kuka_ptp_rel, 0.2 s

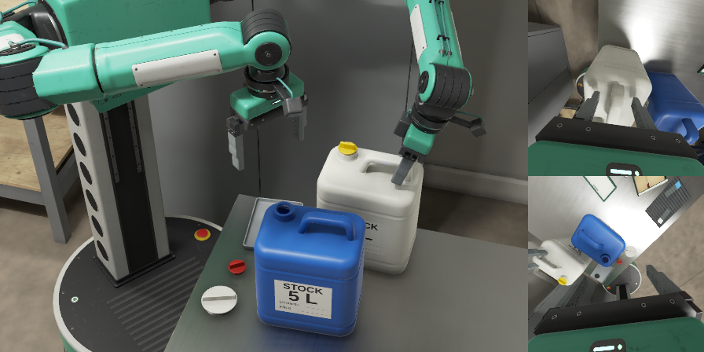R joints 115 16 -95 75 -67 98 -120, 629 -31 412, 0 0 -100, 0 -100 0, 110. L joints 103 39 -107 77 117 -90 -110, 653 257 233, -23 -17 -96, 58 -81 0, 60. Torso joints 643. Camera 1541 -654 1339, -62 41 -67, 58 82 -3

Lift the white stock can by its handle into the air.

L: PTP_REL {A1 0.04, A2 -0.05, A3 -0.06, A4 0.04, A5 -0.14, A6 -0.02, A7 0.09}
L: GRIP(20.0)
